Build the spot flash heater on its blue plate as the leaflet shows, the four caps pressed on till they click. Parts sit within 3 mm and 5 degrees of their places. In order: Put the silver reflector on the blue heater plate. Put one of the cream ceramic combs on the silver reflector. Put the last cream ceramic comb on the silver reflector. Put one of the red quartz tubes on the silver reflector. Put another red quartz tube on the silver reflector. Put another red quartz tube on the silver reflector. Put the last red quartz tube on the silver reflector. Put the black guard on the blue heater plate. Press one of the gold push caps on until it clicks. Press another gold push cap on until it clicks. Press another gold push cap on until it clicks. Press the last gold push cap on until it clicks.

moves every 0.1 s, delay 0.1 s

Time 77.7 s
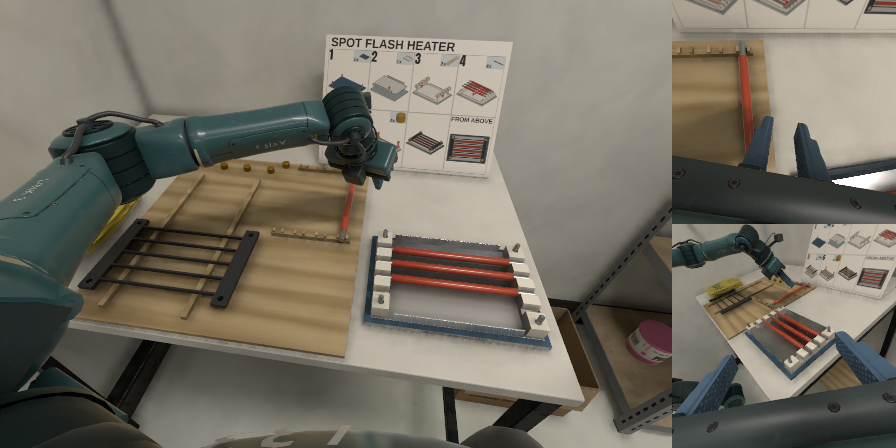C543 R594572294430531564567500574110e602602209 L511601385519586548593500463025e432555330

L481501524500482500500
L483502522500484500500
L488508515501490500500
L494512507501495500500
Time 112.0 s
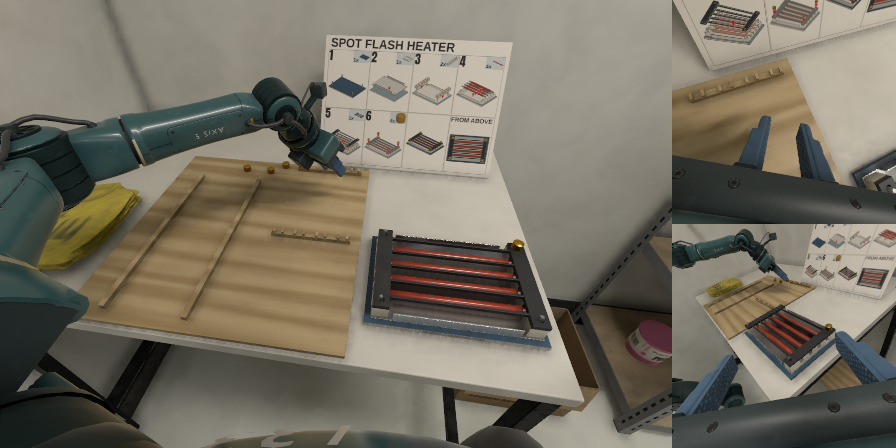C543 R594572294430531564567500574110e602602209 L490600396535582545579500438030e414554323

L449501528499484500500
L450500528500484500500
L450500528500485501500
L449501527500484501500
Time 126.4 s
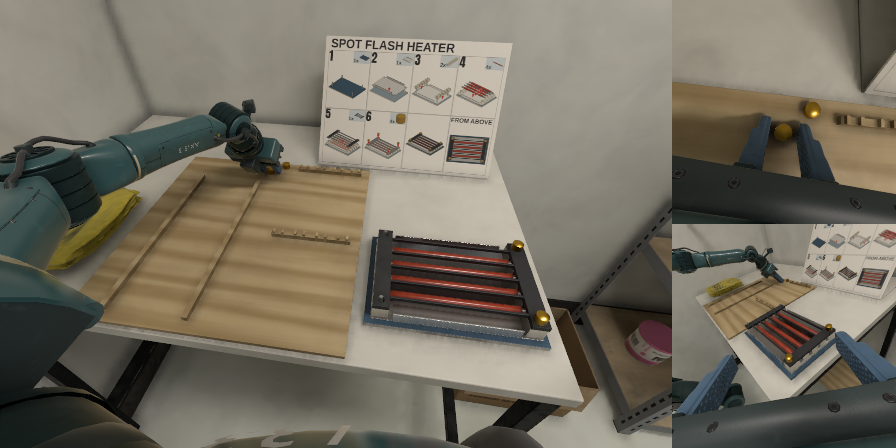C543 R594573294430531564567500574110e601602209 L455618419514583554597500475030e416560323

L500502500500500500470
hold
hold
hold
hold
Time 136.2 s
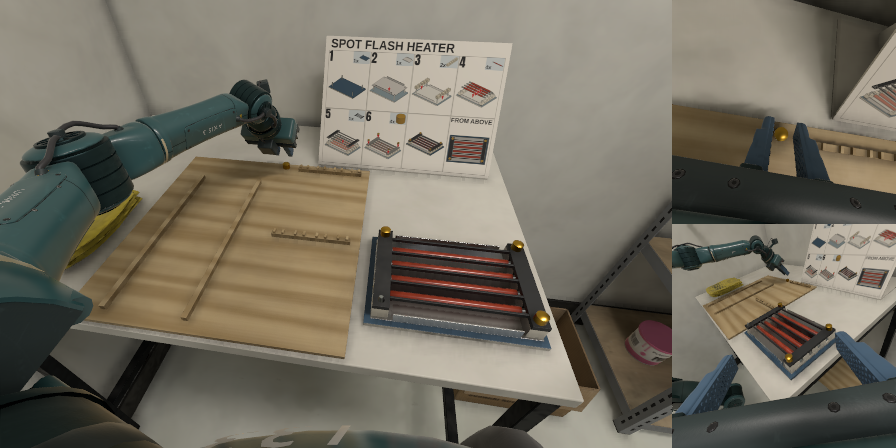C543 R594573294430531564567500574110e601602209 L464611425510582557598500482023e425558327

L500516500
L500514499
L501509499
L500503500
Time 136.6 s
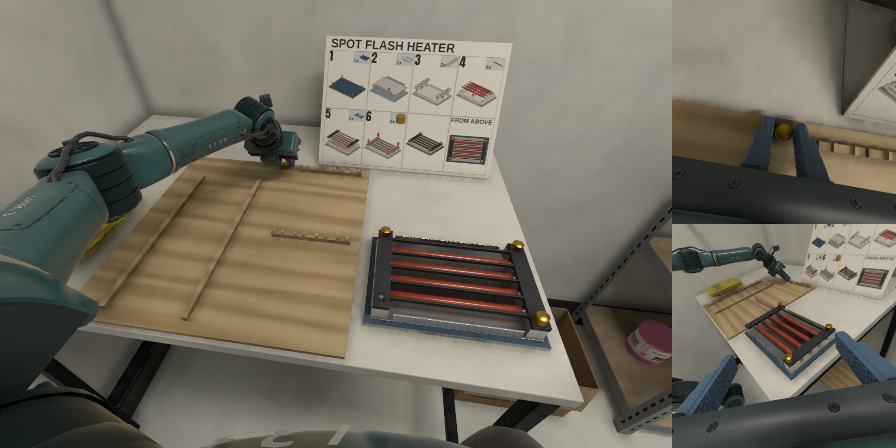C543 R594573294430531564567500574110e601602209 L464618425510582557598500482023e426561327

hold
L500501500499500500477
hold
hold
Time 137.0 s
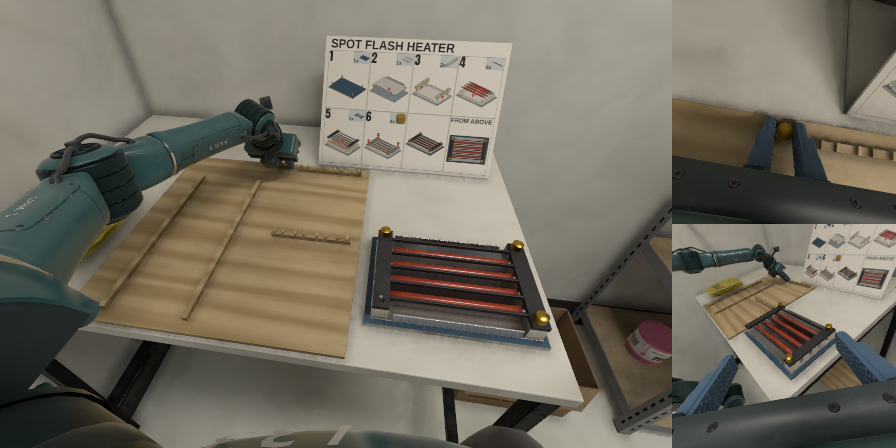C543 R594573294430531564567500574110e601602209 L464618425510582556598500482018e427561327

hold
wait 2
L500492500
L501482500
L501467498501501500500
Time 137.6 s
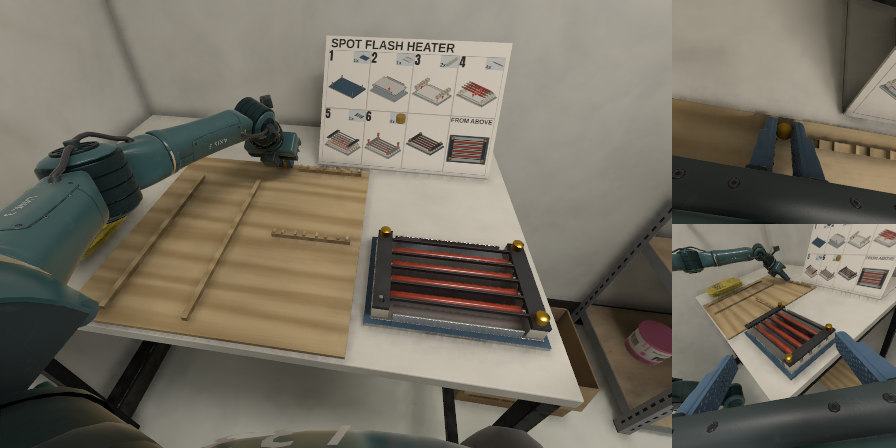C543 R594573294430531564567500574110e601602209 L464614424510582556598500482017e426559327

L504460492501503500500
L510464478500507500500
L517475464499511500500
L522487456500513500500
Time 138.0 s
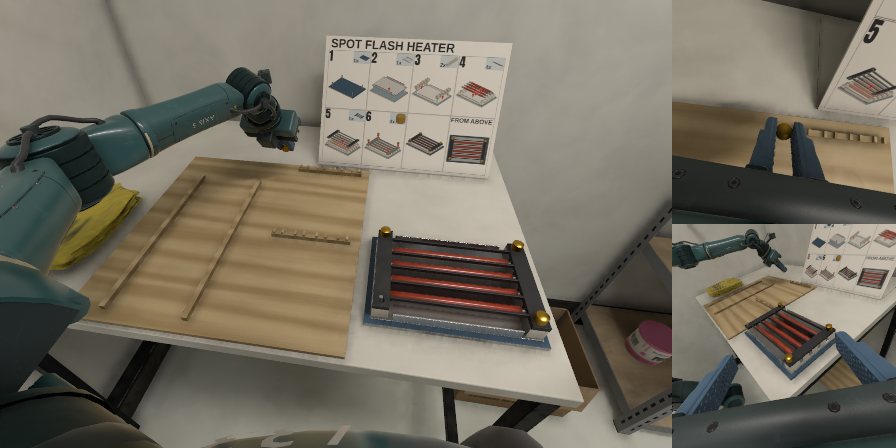C543 R594573294430531564567500574110e601602209 L468600416515582555596500473017e417554325

L524496452500515500500
L525501450499515500500
L524501450499515500500e481496489
L524501450500515500500e485496491
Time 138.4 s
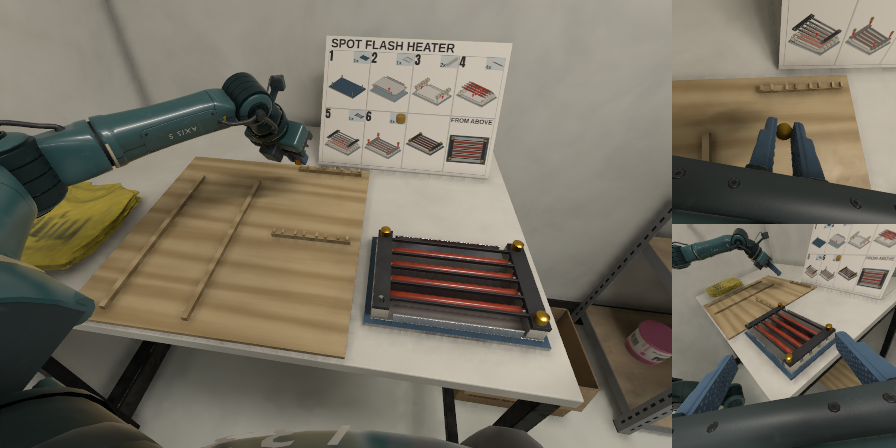C543 R594573294430531564567500574110e601602209 L479599396526582551588500453017e407553320

L524500450500515500500e488498492
L525501450499515500500e491499494
L525501450499516500500
L524501450500516501500
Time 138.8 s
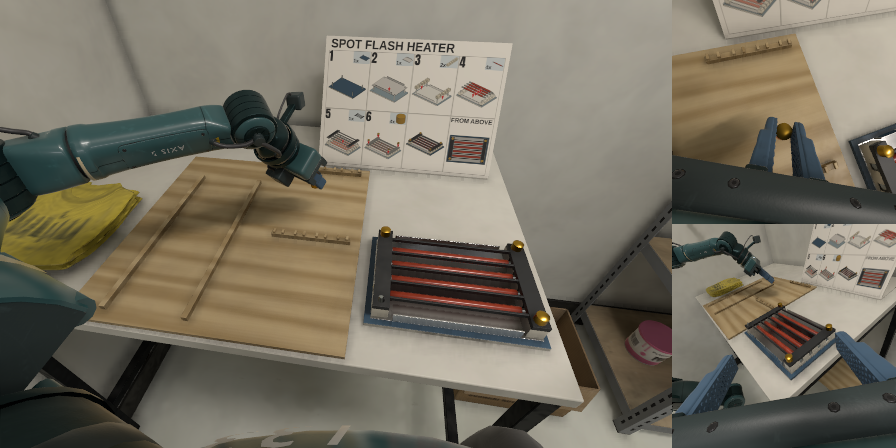C543 R594573294430531564567500574110e601602209 L489599375537582544576500435017e403552317

L524501449500515501500
L524501450499515500500
L524500450499515500500
L523500450500515500500
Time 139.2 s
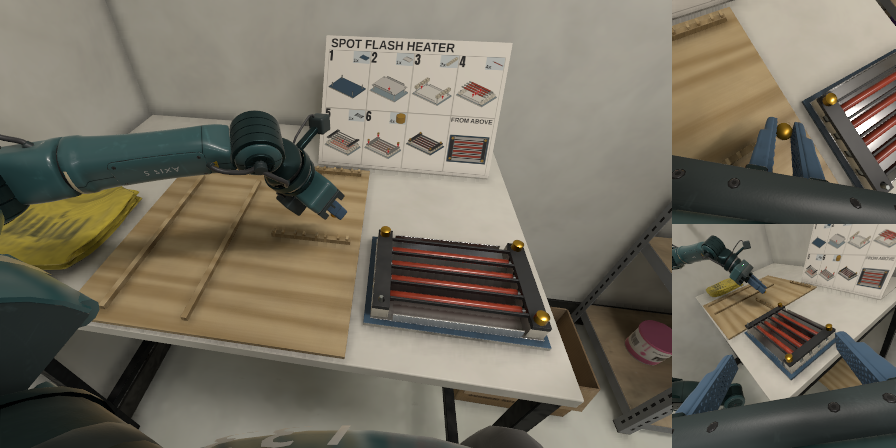C543 R594573294430531564567500574110e601602209 L499599354545583535560501420017e403553316

L523500449500515500500
L523501450499515500500e510502507
L523501451499514500500
L521502454500514500500
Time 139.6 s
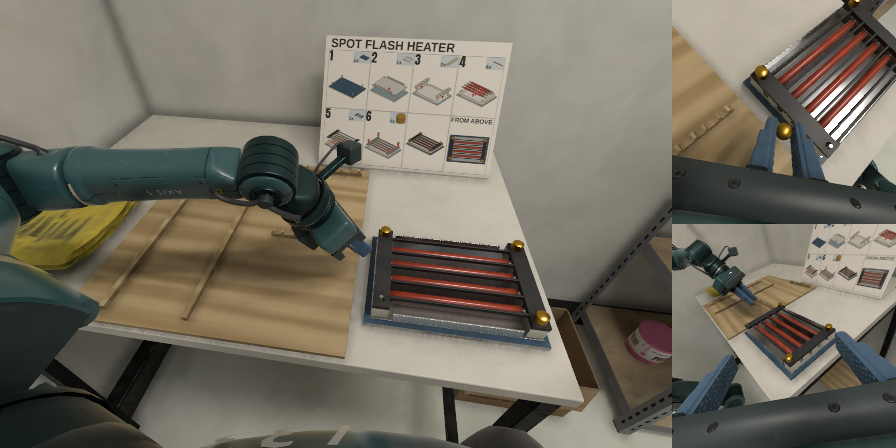C543 R594572294430531564567500574110e601602209 L510599333551583524542501409017e407555319

L518506459500512500500
L512511475499508500500
L506514489
L501510498
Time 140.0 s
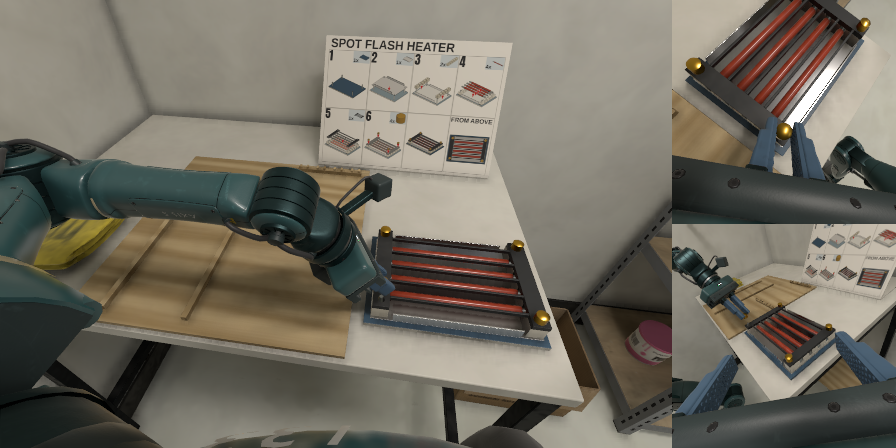C543 R594572294430531564567500574110e601602209 L515603322553583517530500405017e412559321

hold
L500501500
hold
hold
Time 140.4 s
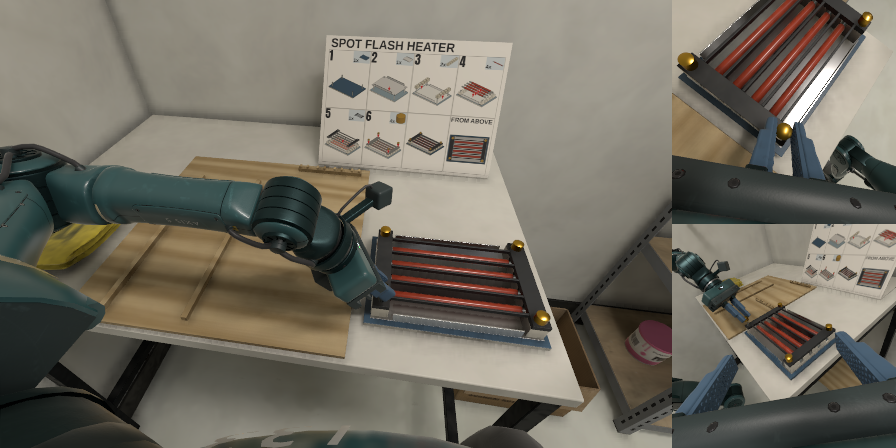C543 R594572294430531564567500574110e601602209 L515605321553583517530500405017e412559321

L500501500
L500503500
L500505500
L500506500
L500506500
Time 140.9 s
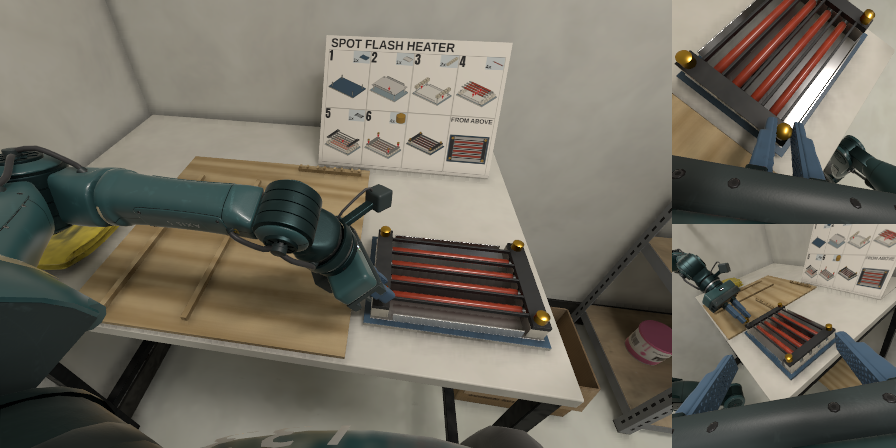C543 R594572294430531564567500574110e601602209 L515606321553583517531500405017e412560321

L500505500
L500505500
L500505500
L500505500
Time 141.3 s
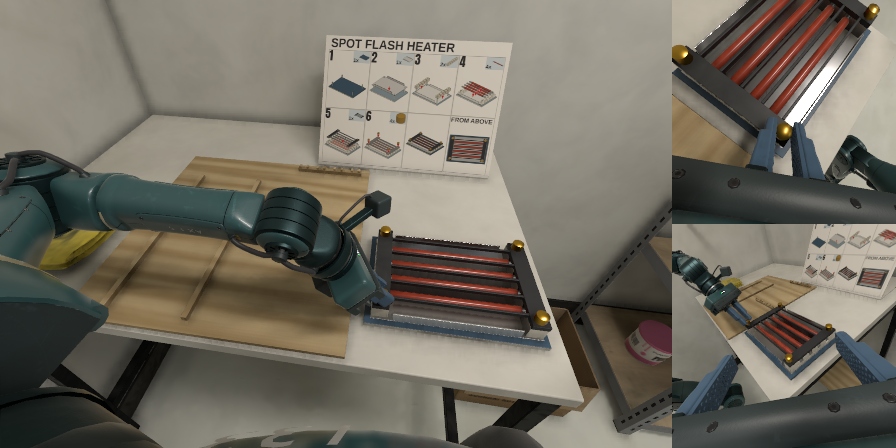C543 R594572294430531564567500574110e601602209 L515609321553583517530500405017e412561320

L500505500
L500505500
L500506500
L500507500
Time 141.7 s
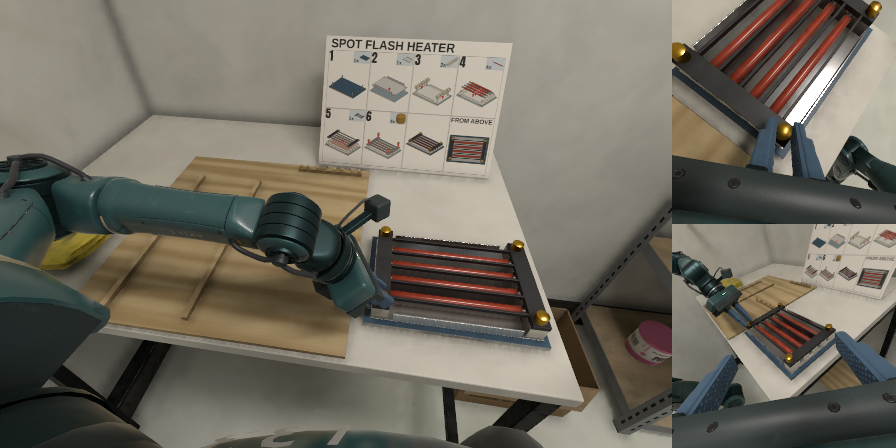C543 R594572294430531564567500574110e602602209 L515609321554582517530500405017e412562320

L501508500
L501510500
L500500500
L500500500499500501500
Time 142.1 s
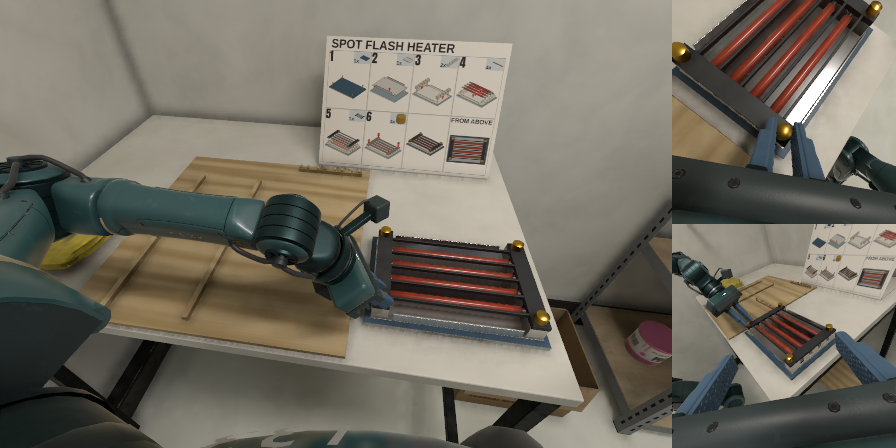C543 R594572294430531564567500574110e602602209 L515610322554582518530501405017e412562320

hold
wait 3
L501499500
L501498500
L501497500
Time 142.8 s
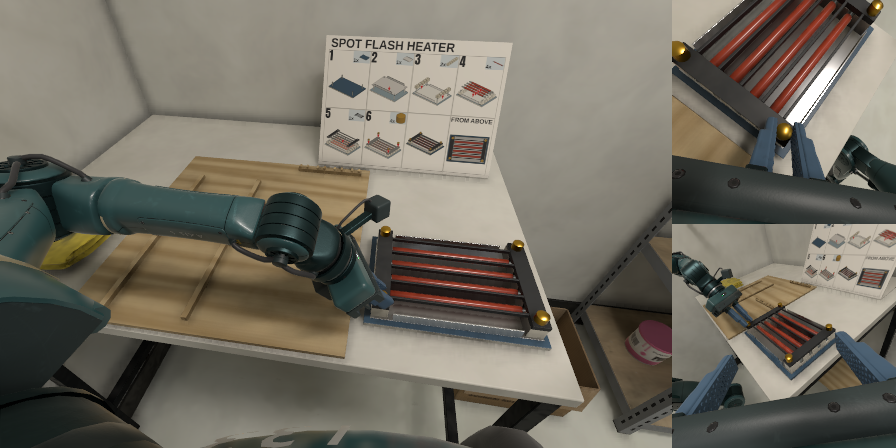C543 R594572294430531564567500574110e602602209 L515610321553583517531500405017e412562320

hold
hold
L500500500500500500500
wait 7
L500500500500500500510
L500500500500500500509
hold
hold
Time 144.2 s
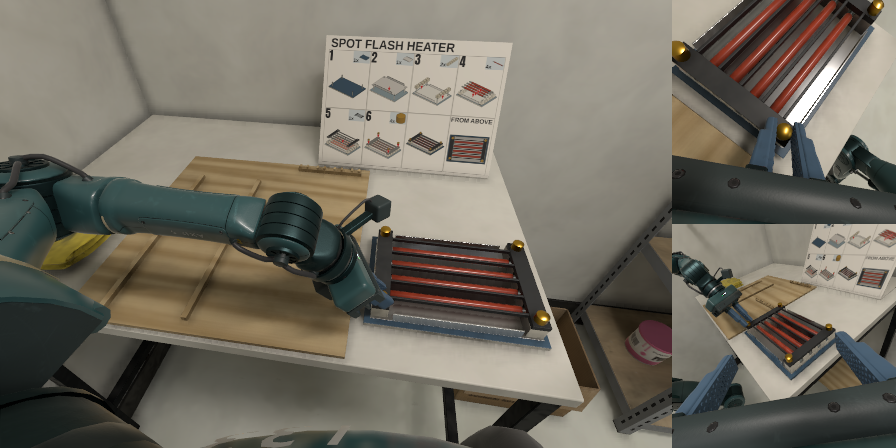C543 R594572294430531564567500574110e601602209 L515610321553583517531500405017e412562320

hold
hold
L500498500
L500490500
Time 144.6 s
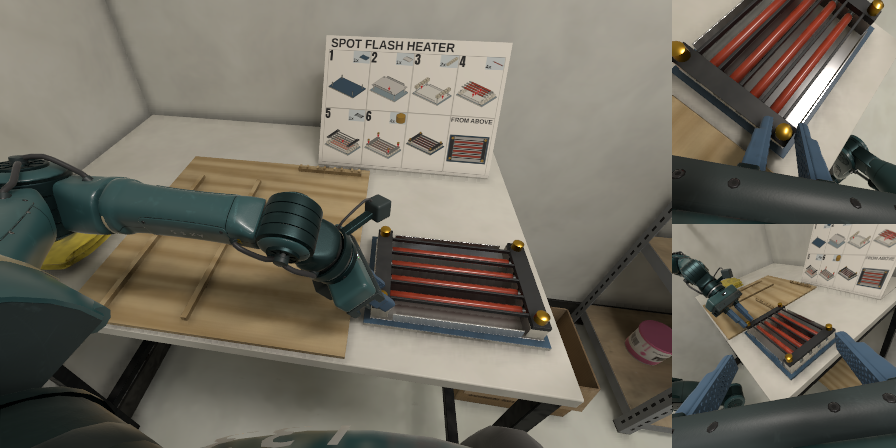C543 R594572294430531564567500574110e601602209 L515609321553583517531500405026e412562320

L499479500500500500534
L493468501
L484463502
L471466505
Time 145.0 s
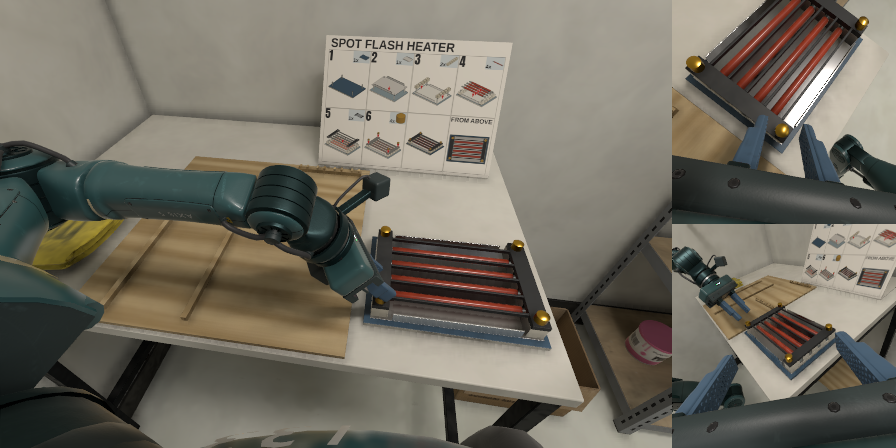C543 R594572294430531564567500574110e601602209 L512597322553583517531500405046e409556320

L461472506
L458477507
L461481506
L471486505501500501500
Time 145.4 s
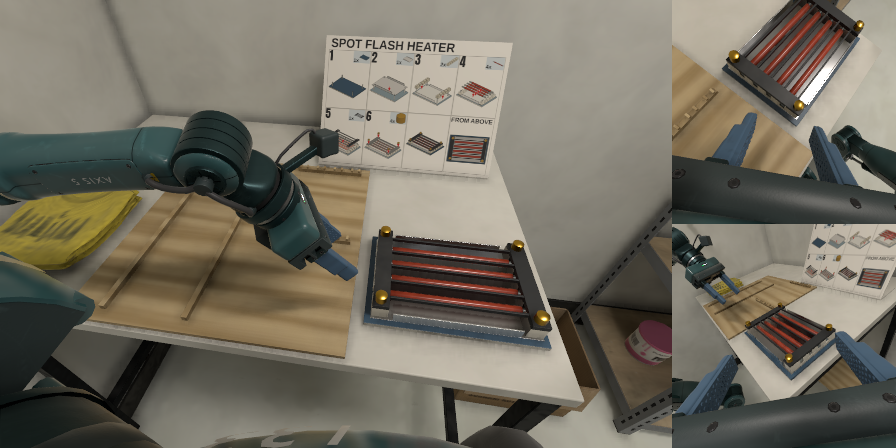C543 R594572294430531564567500574110e602602209 L495586324554583517531499405060e392547308

L481491503
L491496502
hold
hold
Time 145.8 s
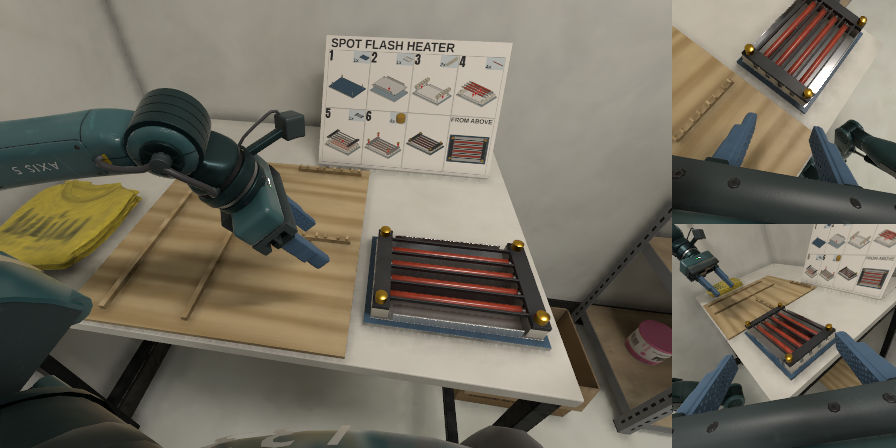C543 R594572294430531564567500574110e601602209 L490584325553583517531500405060e388545303

hold
hold
hold
hold
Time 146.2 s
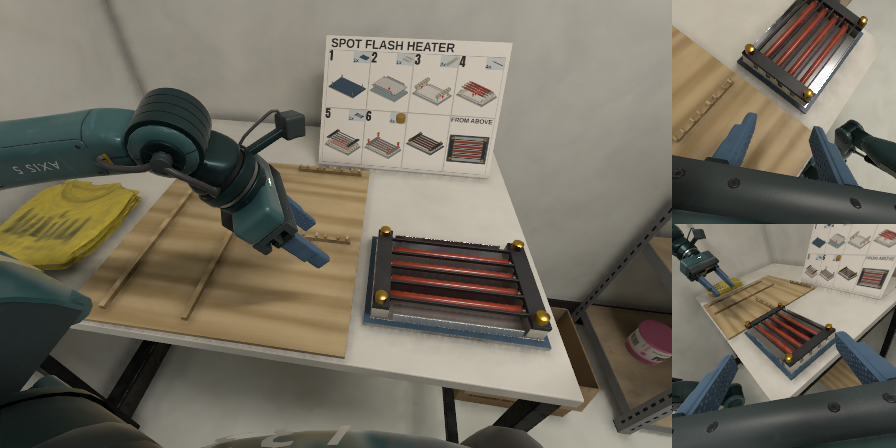C543 R594572294430531564567500574110e601602209 L490584325553583517531500405060e388545303

hold
hold
hold
hold
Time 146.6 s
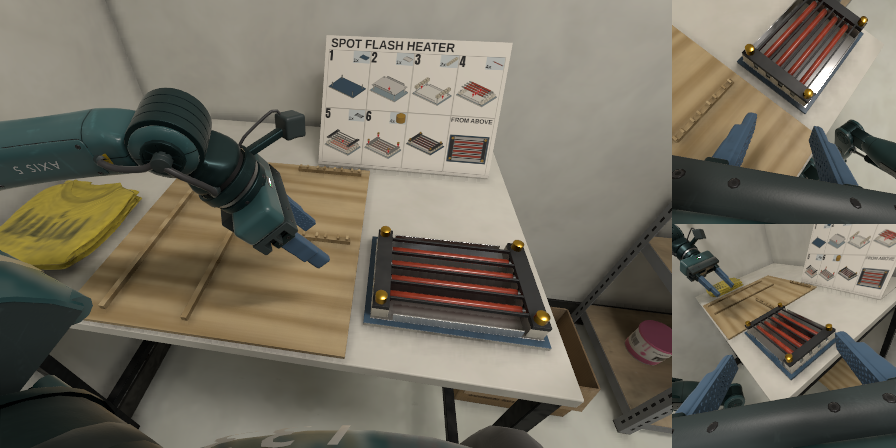C543 R594572294430531564567500574110e601602209 L490584325553583517531500405060e388545303

done
